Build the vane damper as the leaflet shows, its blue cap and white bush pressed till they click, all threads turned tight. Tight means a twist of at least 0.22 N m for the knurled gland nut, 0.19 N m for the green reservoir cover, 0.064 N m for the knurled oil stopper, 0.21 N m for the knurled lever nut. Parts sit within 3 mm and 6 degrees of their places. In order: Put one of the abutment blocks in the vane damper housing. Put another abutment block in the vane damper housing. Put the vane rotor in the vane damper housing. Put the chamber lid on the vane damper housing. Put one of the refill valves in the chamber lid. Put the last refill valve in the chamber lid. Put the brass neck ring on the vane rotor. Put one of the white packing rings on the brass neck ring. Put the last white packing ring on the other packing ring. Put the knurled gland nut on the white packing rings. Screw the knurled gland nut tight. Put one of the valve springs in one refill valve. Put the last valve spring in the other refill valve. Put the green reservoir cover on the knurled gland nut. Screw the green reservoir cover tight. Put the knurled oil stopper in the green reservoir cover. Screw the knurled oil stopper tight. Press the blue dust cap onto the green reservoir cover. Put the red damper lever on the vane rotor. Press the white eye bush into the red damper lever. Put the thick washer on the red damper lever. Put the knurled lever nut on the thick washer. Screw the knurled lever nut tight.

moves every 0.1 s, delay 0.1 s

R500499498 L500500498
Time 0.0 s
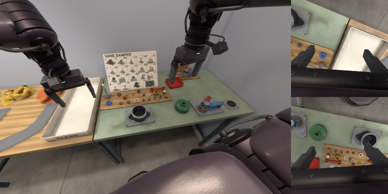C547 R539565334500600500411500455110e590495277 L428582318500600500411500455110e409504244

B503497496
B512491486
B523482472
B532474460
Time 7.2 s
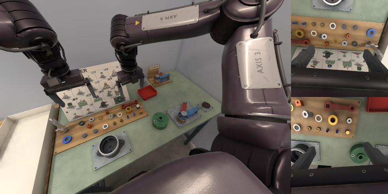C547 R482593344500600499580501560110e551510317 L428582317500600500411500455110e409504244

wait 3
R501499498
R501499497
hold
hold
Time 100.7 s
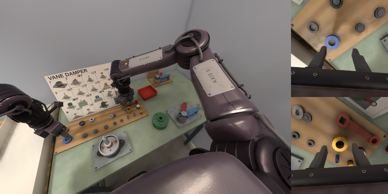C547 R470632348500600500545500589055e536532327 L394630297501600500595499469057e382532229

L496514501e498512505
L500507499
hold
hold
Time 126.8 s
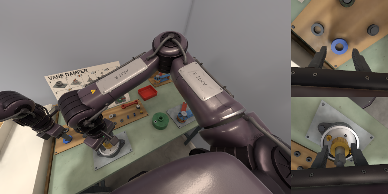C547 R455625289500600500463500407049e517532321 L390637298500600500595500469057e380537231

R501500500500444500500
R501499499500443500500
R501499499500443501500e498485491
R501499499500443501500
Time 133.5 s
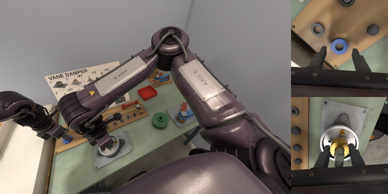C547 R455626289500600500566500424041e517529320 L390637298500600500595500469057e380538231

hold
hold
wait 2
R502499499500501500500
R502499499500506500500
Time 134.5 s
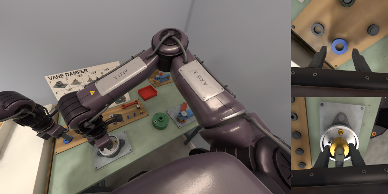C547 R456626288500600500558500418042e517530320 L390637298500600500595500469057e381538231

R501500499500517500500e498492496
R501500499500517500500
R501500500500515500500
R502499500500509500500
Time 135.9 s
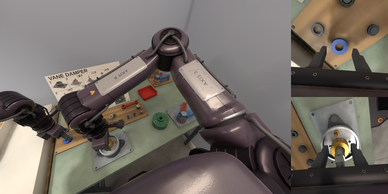C547 R456626289501600500528500404049e517530320 L390637298500600500595500469057e380538231

R501483499e504488497
R501469499e507472490
R502458500e511468488
R504459503e513472490
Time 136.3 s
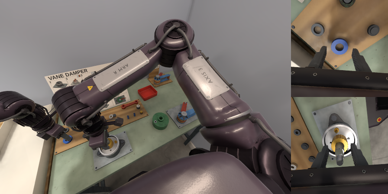C547 R455618288500600500528500404049e519523317 L390637298500600500595500469057e381538231

R506467507500499500476e515474490
R511480519500497500500e519482495
R517493530500496500500e523493503
R521505537500494500500e524501509
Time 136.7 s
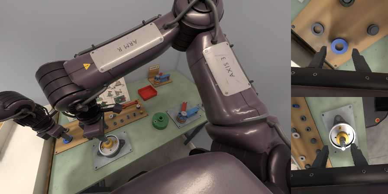C547 R458604293500600501530501405048e527512314 L390637299500600500595500469057e380538231

R524514540500493500500e523506511
R524520540500494500500e521509512
R523522539500494500500e518511511
R522523538500493500500e516511510
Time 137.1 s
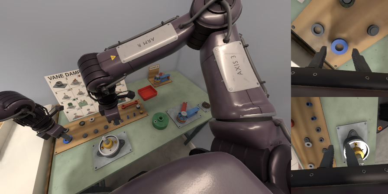C547 R467609310500600500539500408025e537514318 L390637298500600500595500469057e380538231

R522524539501493500500e514511509
R522524539501494501500e513512508
R522524538500494501500
R519523532501495500500
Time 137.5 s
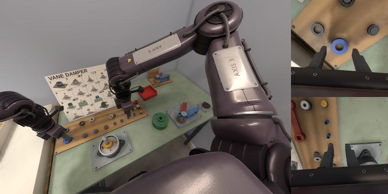C547 R476620328500600500548500412025e545519323 L390637298500600500595500469057e380538231

R515523524501496500500e505521510
R509520514e503521510
R504516505500499500500
R501508501
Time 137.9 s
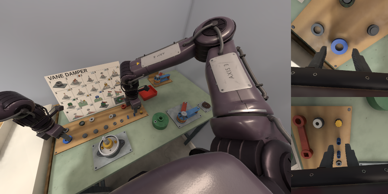C547 R482630339500600500553500415025e548526326 L390637298500600500595500469057e380538230

R501502499
hold
hold
R500503499
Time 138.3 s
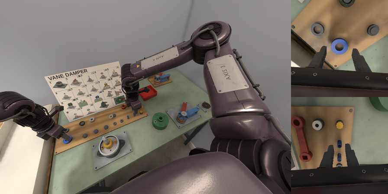C547 R482633340500600500554500416025e548528327 L390637298500600500595500469057e380538230

R500507499
R500512499e496513504
R500515499e498519506
R501513499
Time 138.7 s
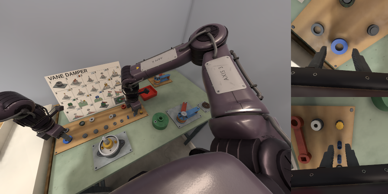C547 R482636340500600500554500416025e547530328 L390637298500600500595500469057e380538230

R501509499
R501504499
R501501499
R501500499500501500475
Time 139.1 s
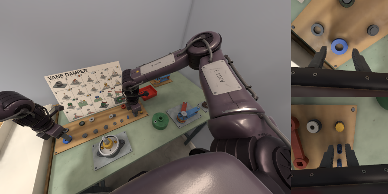C547 R482640340500600500554500416025e546534329 L390637298500600500595500469057e380537230

hold
hold
hold
hold
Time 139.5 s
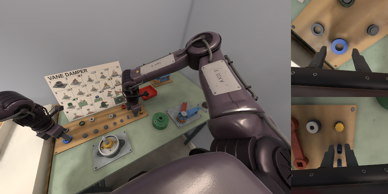C547 R482640340500600500553500415015e546534329 L390637298500600500595500469057e380537230

hold
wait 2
R501497499
R501490499
R501482498
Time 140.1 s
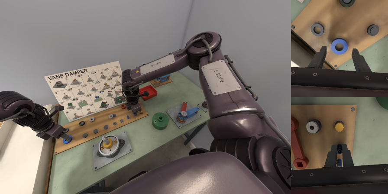C547 R482640340500600500553500415011e546534329 L390637298500600500595500469057e380537230

R498471493
R495463485
R491462473
R487464465e491481492
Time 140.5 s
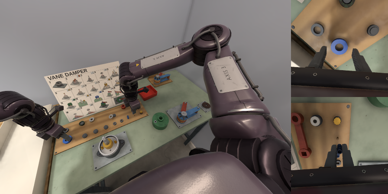C547 R480628336500600500553500415011e549528327 L390637298500600500595500469057e380537230

R485466461e487481491
R484467460
R485467460e485479487
R485467459e484473483
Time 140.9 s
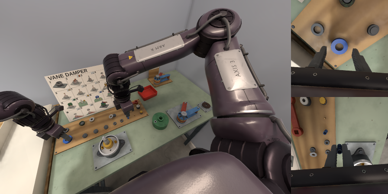C547 R474613320500600500553500415011e545520324 L390637298500600500595500469057e380538231

R484470457e482479485
R484477457e480487488
R486491462
R489504470
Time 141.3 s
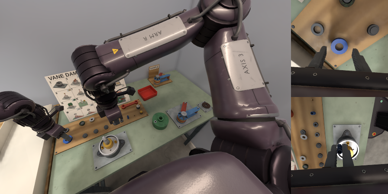C547 R467600302500600500553500415011e538511317 L390637298500600500595500469057e380538231

R494514482
R498520492
R501523497
R501524498
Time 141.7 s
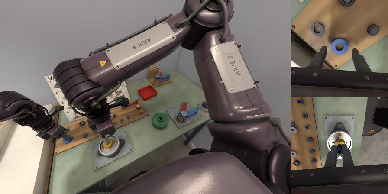C547 R463606293500600500553500415011e531513317 L390637298500600500595500470057e380538231

R501524499
R501523500
R502520500
R502516500e494506501
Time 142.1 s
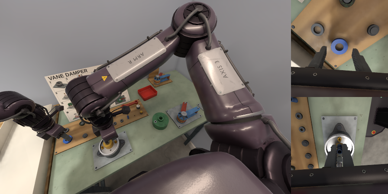C547 R463616292500600500553500415011e527519319 L390637298500600500595500469057e380538231

R502509500
R501502499
hold
hold
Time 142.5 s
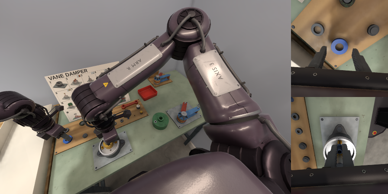C547 R463621292500600500553500415011e526521319 L390637298500600500595500469057e380538231

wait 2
R501501499
R501503499
R502505499
R502505500
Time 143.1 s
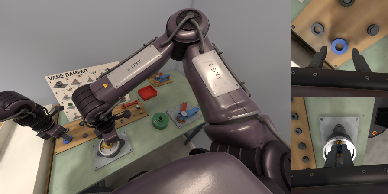C547 R463622292500600500553500415011e525521319 L390637298500600500595500469057e380538231

R501505500
R501505500
R501505499
R501504499
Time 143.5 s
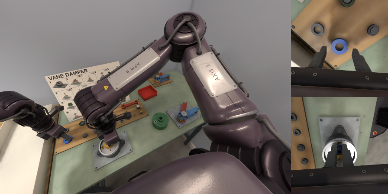C547 R463625293500600500553500415011e525522320 L390637298500600500595500469057e380538231

R501504499
hold
hold
hold
